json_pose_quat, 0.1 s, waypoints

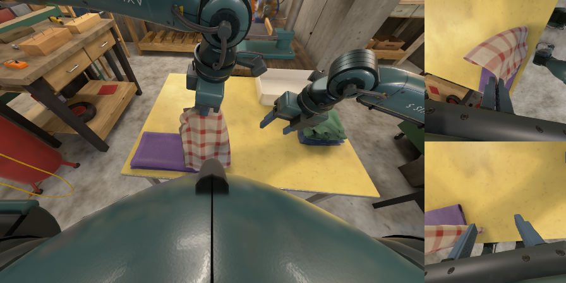R 393 -192 993, 25 23 -94, -10 -96 -26, 69. L 382 19 1074, 22 17 -96, -97 8 -21, 4. Base. Head 0 54. Camera 102 0 1324, 58 0 -81, 0 -100 0
{"right": {"position": [0.393, -0.192, 0.993], "rotation": [0.125, -0.983, 0.066, -0.121], "gripper": 0.069}, "left": {"position": [0.382, 0.019, 1.074], "rotation": [0.140, -0.677, 0.723, -0.015], "gripper": 0.004}, "base": [0.000, 0.000, 0.000], "head": [-0.001, 0.948]}

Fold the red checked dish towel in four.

{"right": {"rotation": [0.119, -0.983, 0.061, -0.122]}, "left": {"position": [0.372, 0.019, 1.082], "rotation": [0.137, -0.599, 0.789, -0.016], "gripper": 0.006}, "base": [0.000, 0.001, 0.000], "head": [-0.001, 0.934]}
